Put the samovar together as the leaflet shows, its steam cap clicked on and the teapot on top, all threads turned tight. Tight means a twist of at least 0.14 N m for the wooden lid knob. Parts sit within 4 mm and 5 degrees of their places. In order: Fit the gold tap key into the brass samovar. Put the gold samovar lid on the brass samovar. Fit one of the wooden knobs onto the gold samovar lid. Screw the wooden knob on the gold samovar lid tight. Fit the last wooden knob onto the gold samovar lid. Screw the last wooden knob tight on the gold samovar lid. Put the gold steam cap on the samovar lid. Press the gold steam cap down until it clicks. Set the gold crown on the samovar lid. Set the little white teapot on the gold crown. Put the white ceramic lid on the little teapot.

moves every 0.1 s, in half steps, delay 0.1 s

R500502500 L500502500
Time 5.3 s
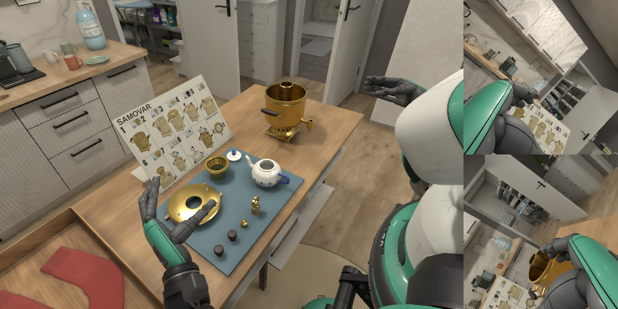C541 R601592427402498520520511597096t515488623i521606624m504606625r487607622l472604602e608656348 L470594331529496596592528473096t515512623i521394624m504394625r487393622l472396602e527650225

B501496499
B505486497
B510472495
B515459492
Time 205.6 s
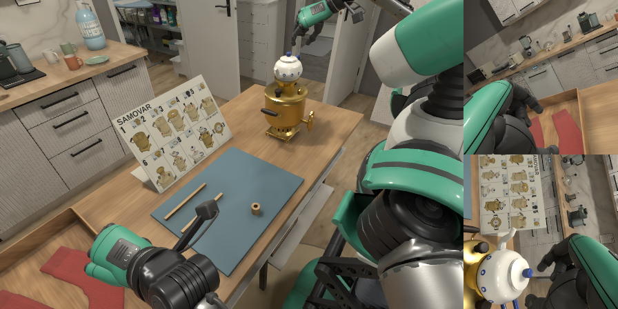C541 R562574480485588544401489488029t515517624i515577626m506544574r490541566l478539559e662579451 L445605309467587537584545469032t516486624i515421626m506456574r490460566l479461560e545590229

R616490506488510519500
R616488506488510519500e549566453
R612488506488508519500i500501500e537564456
R606492509488508517500e526556463
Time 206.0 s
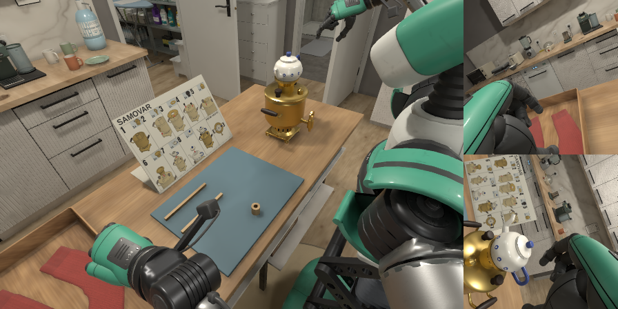C541 R585571481475589539403475496039t515509624i515584626m506544574r490540566l479539560e673593441 L445605309467587537584545469032t516486624i515421626m506456574r490460566l479461560e545590229

R590496509491508513500
R566500507493506509500
R536498502495502506500
hold
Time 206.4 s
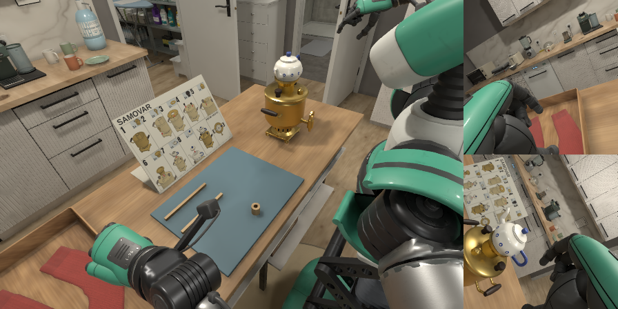C541 R598570482469588535406467501040t515509624i515584626m506544574r490540566l479539560e676601435 L446605309467587537584545469032t516486624i515421626m506456574r490460566l479461560e545590229

hold
hold
hold
hold
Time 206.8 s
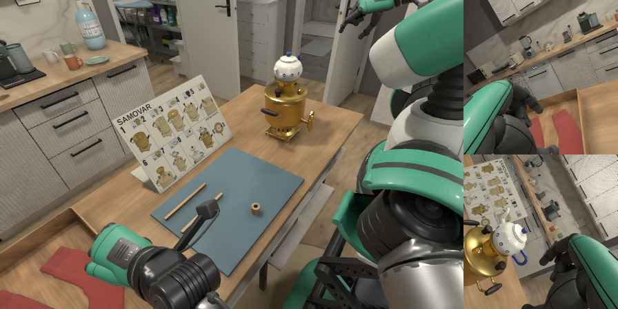C541 R598570482470589535406467501040t515509624i515584626m506544574r490540566l479539560e676600435 L445605309467587537584545469032t516486624i515421626m506456574r490460566l479461560e545590229

hold
hold
R500502500
hold
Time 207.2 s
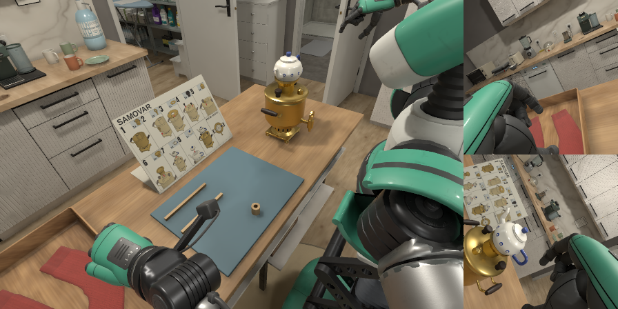C541 R598570482470589535406467501040t515509624i515584626m506544574r490540566l479539560e676600435 L445605309467587537584545469032t516486624i515421626m506456574r490460566l479461560e545590229

hold
hold
hold
hold
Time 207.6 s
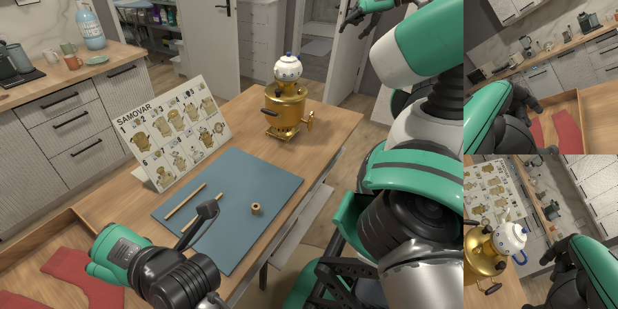C541 R598570482470589535406467501040t515509624i515584626m506544574r490540566l479539560e676600435 L445605309467587537584545469032t516486624i515421626m506456574r490460566l479461560e545590229

done
